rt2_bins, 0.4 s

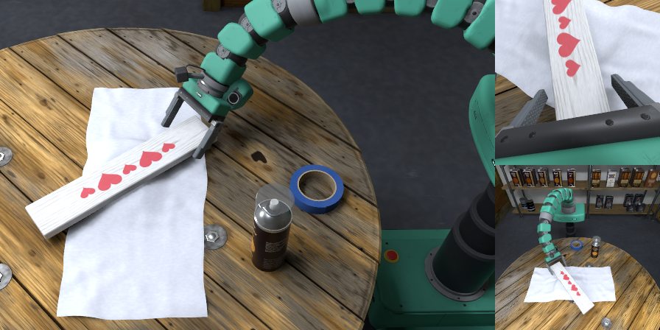R 823 -10 41, 50 41 -77, 62 -78 -1, 110. Camera 731 771 894, -4 -63 -77, -100 3 3

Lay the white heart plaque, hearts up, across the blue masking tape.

0 136 134 135 127 127 128 1
